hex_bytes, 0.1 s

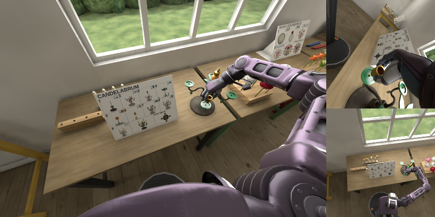R 238 466 388, 1 100 0, -99 1 -15, 23, tips 12 21 104, 20 56 105, 5 57 106, -9 36 47, -18 35 43. Base. Camera 697, 0 82 57, 100 0 0

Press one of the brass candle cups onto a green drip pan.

80380481F80F7F07FFE7B800800800800800800800800800800800800800800800800800800
